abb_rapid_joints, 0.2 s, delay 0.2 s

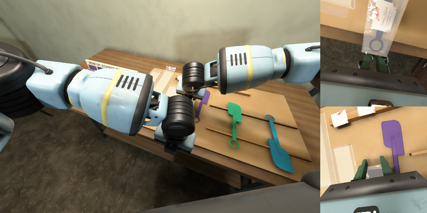R joints 136 32 -117 101 -113 74 -75, 605 -210 34, 42 -24 -87, -50 -87 0, 37. L joints 132 -1 -106 106 92 -72 75, 374 -77 20, 5 -3 -100, -50 -87 0, 16. Torso joints 319. Base. Head -8 49. Camera 219 -11 436, 65 -9 -75, -14 -99 0
T_ROB_R: MoveAbsJ [135.6,32.4,-116.8,101.3,-112.9,73.8,-75.0], vmax, fine, tool0;
T_ROB_R: g_MoveTo 36.6;
T_ROB_L: MoveAbsJ [132.3,-0.5,-105.7,105.9,92.0,-71.5,75.2], vmax, fine, tool0;
T_ROB_L: g_MoveTo 15.6;
Set_torso [319.1];
Set_base [0.0,0.0,0.0];
Set_head [-8.1,48.9];

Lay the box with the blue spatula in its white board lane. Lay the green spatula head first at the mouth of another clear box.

T_ROB_R: MoveAbsJ [138.3,34.9,-114.7,101.6,-108.1,75.0,-79.8], vmax, fine, tool0;
T_ROB_L: MoveAbsJ [133.6,0.5,-103.6,108.1,94.3,-73.4,76.2], vmax, fine, tool0;
T_ROB_L: g_MoveTo 29.9;
Set_base [0.2,0.1,0.0];
